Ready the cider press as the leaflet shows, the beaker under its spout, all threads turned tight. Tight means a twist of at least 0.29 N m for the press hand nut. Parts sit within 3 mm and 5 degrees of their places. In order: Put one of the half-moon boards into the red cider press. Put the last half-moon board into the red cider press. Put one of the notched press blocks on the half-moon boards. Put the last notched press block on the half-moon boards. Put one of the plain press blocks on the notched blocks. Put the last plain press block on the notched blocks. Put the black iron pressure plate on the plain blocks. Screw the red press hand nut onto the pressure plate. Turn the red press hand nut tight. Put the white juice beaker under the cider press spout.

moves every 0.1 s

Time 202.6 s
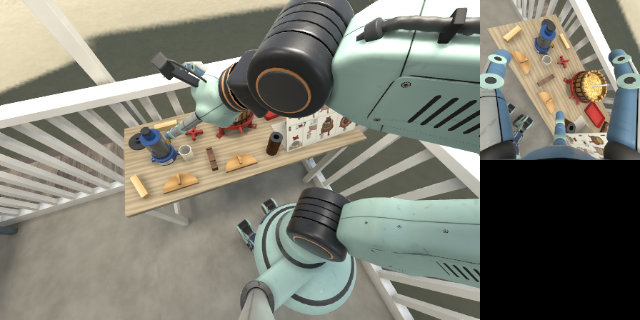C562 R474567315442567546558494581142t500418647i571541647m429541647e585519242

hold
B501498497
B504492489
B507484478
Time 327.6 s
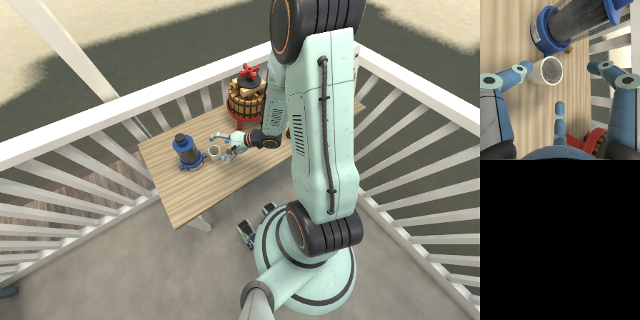C562 R476655347420557518492459591088t500448646i545526647m455526647e523532323

hold
hold
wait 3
R500500501
hold
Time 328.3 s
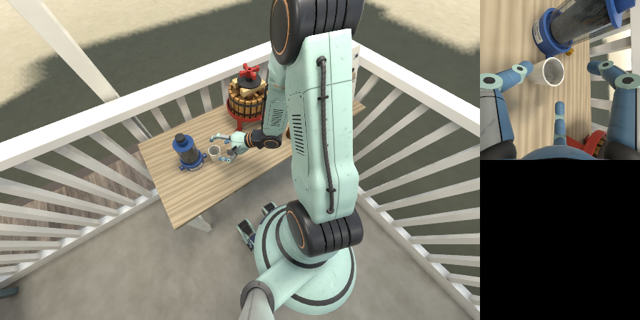C562 R476655347420557518491459591088t500448646i545526647m455526647e524533324

hold
R500501500
hold
R499501500
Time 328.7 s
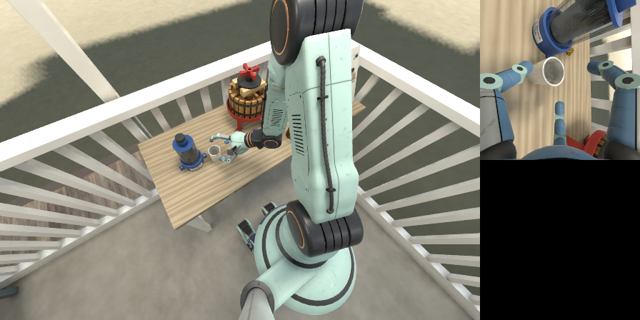C562 R476656347420557518491459591088t500448646i545526647m455526647e524534324

R496505500
R493510501
R488515502
R485518503
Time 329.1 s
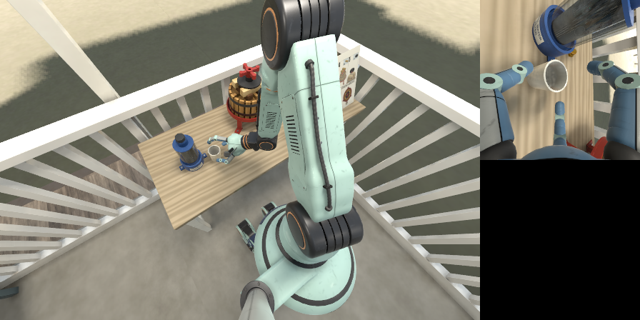C562 R472660347420557517490459591088t500448646i545526647m455526647e520537327

R484518503
R485516503
R489512503
R493507502
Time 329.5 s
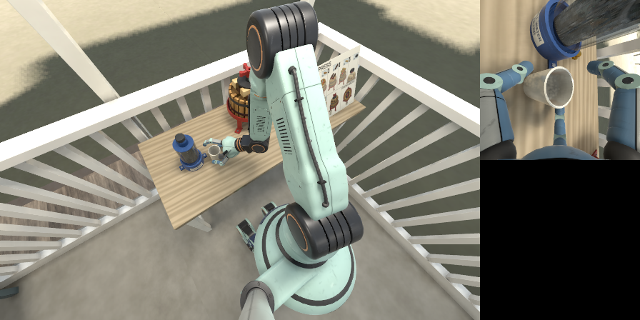C562 R466667349420557517490459591088t500448646i545526647m455526647e515544331

R497503500
R499501500
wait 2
Rt500512500m510495500
Rt500514500m513493500
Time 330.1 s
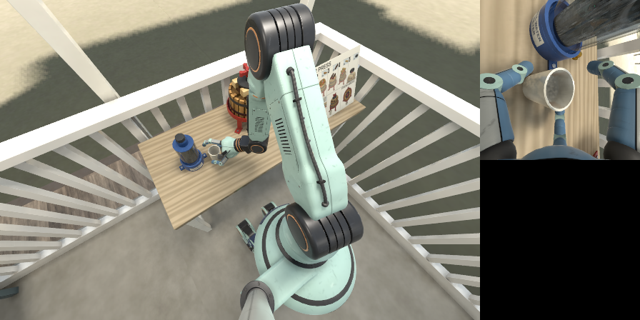C562 R465667349420557518491459591086t500450647i545526647m456525647e514545331

Rm513493500
Rm509495500
Rt500503500m506497500
Rt500504500m509495499
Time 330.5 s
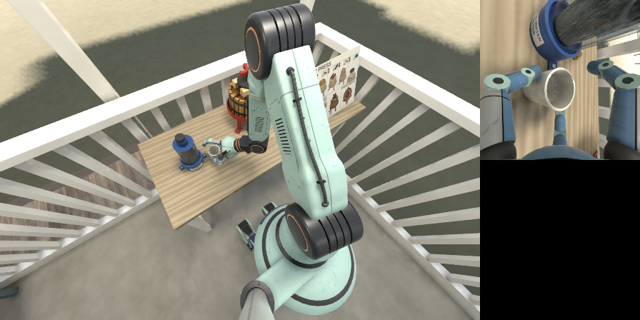C562 R465667349420557518491459591070t500461647i545526647m467519647e514545331

Rt500505500m511493498
Rt500506499m512490497
Rt500508498m512488496
Rt500509498m510487496
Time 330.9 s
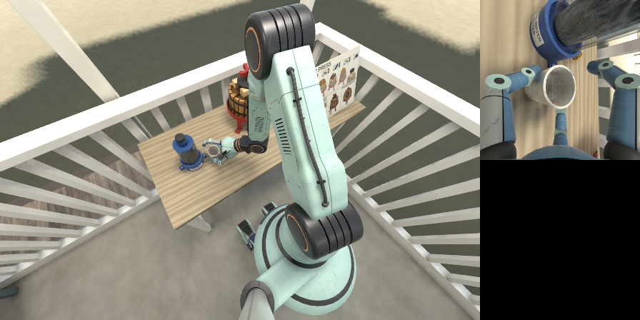C562 R465667349420557517491459591067t500460647i545526647m472519647e514545331

Rt500511497m508485495
hold
hold
R500495500
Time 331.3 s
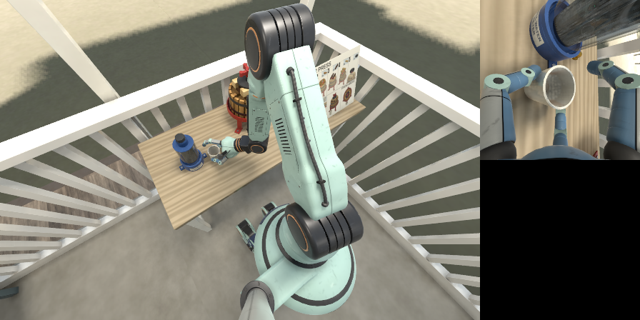C562 R465667349420557518491459591067t500461647i545526647m471518647e514545331

R500488500
R501478499
R501470500
R500471500
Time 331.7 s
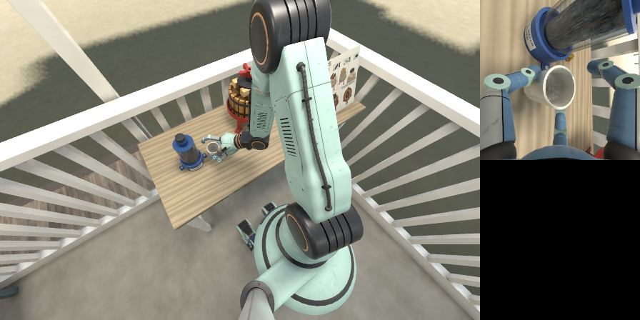C562 R466659349420557518491459591068t500461647i545526647m471518647e517537325

R500477500
R499488500
hold
R500500500
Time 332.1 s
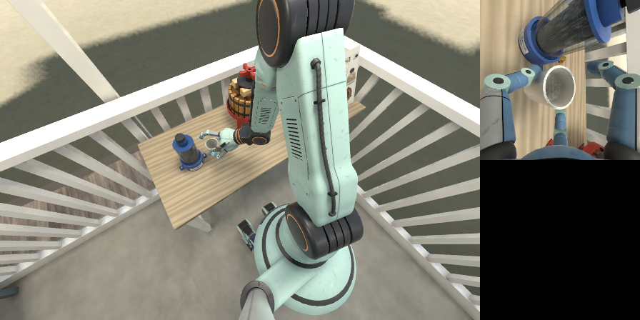C562 R465653349420557518491459591068t500461647i545526647m471518647e518532320

hold
hold
hold
R504501505500506500500
R510503511499513500500
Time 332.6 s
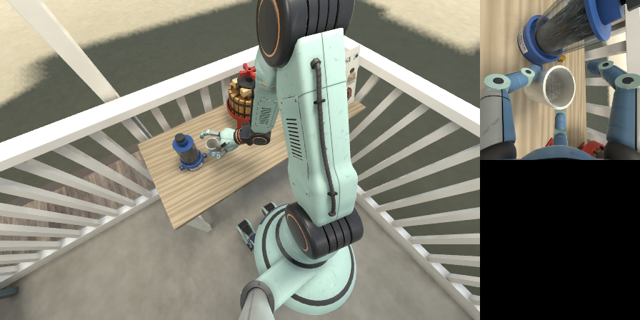C562 R466653349420557518492459591068t500461647i545526647m471518647e518532320

R519505518499521500500
R527507524498529500500
R532509527498534499500
R536510528499536499500
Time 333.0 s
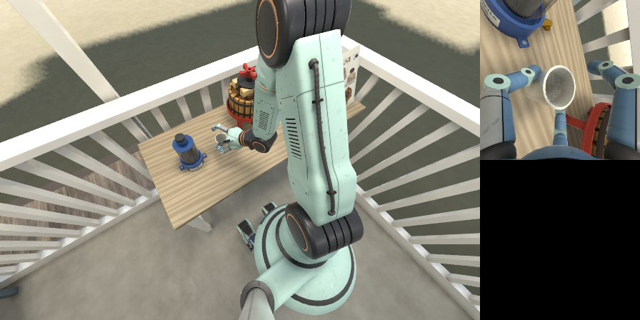C562 R477656360434558548530462587068t500461647i545526647m471518647e518533321

R539510526499537499500
R540509523499538499500
R542507517499539499500
R544505511499538499500
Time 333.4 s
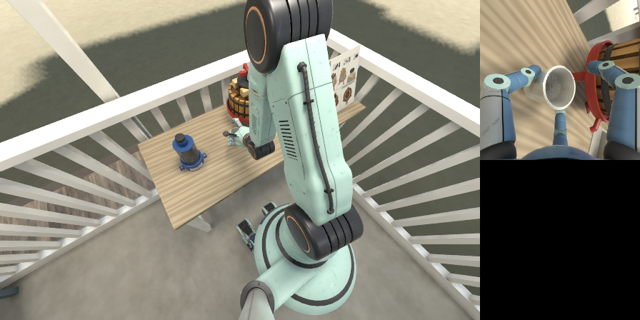C562 R496660371469560574572464559068t500461647i545526647m471518647e513535322

R546503505500537498500
R546501500500535499500
R547501497500533500500
R546502497501529500500
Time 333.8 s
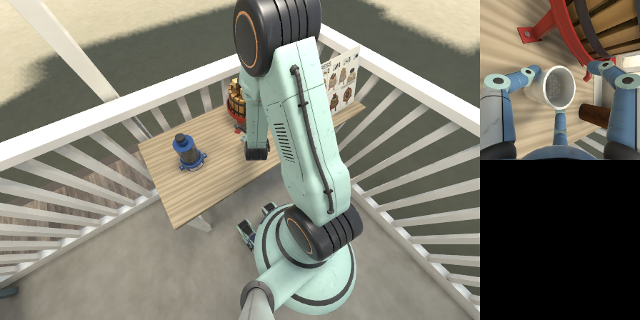C562 R517661372509561579592464517068t500461647i545526647m471518647e510536321

R543504502501524500500
R538506508502519500500
R529506510502513500500
R518505509502508500500
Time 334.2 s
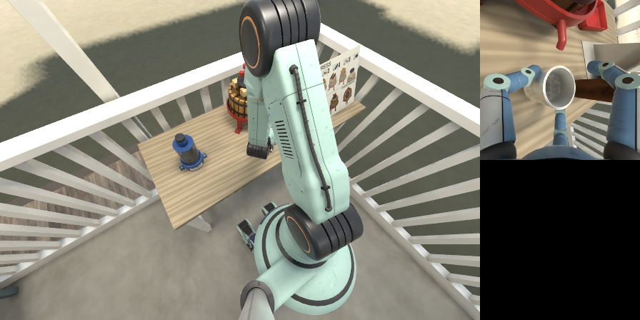C562 R533663373530559575593465491068t500461647i545526647m471518647e512539325

R508502504
R502500501500501500500
hold
hold
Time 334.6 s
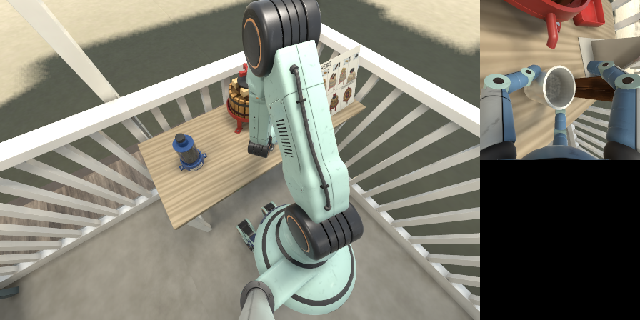C562 R536664375533559574593465486068t500461647i545526647m471518647e513540326

R498503504
R495506508500501499500
R492507511
R490505513
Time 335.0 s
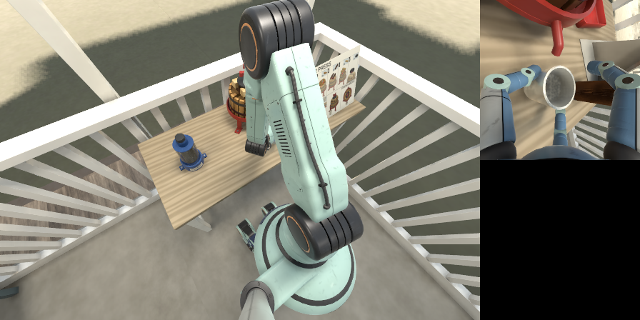C562 R534666378534558574592464485068t500461647i545526647m471518647e512542328

R490503515
R490501516
R491501513
R493502510
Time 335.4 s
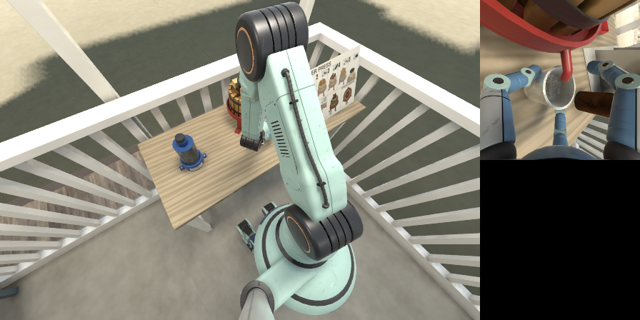C562 R530667385534558574592464485068t500461647i545526647m471518647e510544328

R496503506
R498503502
hold
R500501500
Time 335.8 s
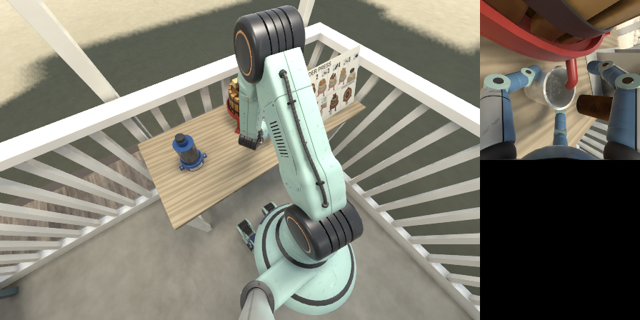C562 R529668386534558574592464486067t500461647i545526647m471518647e510545329

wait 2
Rt500501500m500499500
hold
Rt500499500i501501500m499500500
Rt500497500i503502500m498500500
Rt500495500i505503500m496501500
Rt500491500i503502500m487506499
Rt500494500i499499500m489505499
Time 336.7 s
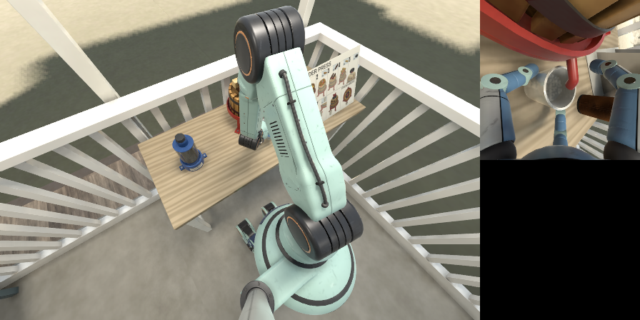C562 R529668386534558574592464486078t500455647i549528647m466521647e510545329

Ri495497500
R500499500i493496500m497501500
R499496498
R498492496
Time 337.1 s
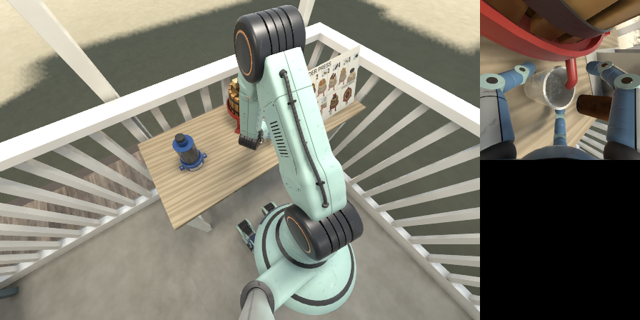C562 R529668386534558574592464486082t500452647i544525647m458524646e510544328

R497486492
R495479489
R493471485
R492466482
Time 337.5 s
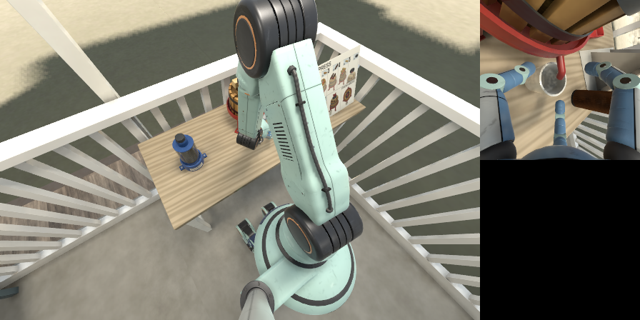C562 R527660382534558574592464486081t500452647i542524647m458524647e510536321

R491463481
R491462481
R491463481
R492466482
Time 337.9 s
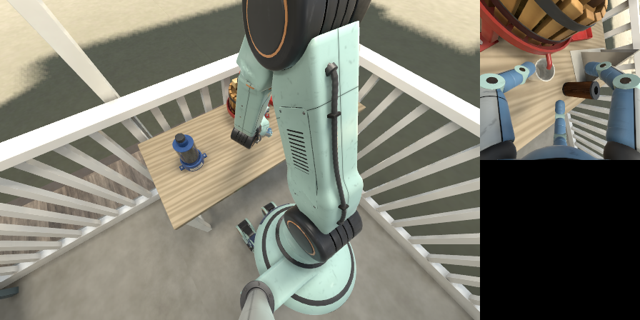C562 R522642373534558574592465486081t500452647i542524647m458524647e515522304

R493474486
R496483492
R498492497
hold
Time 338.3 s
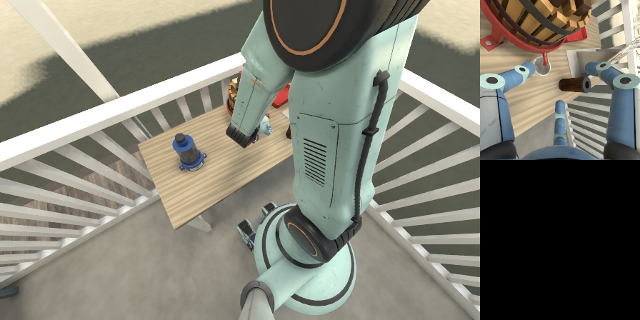C562 R520633368534558574592465486081t500452647i542524647m458524647e518516295

R500500500
hold
hold
hold
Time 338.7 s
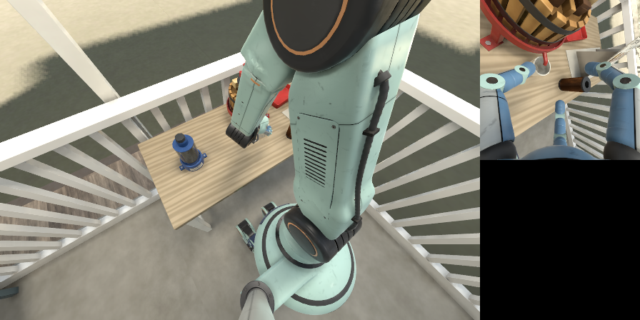C562 R520633368534558574592464486081t500452647i542524647m458524647e518516295

hold
hold
hold
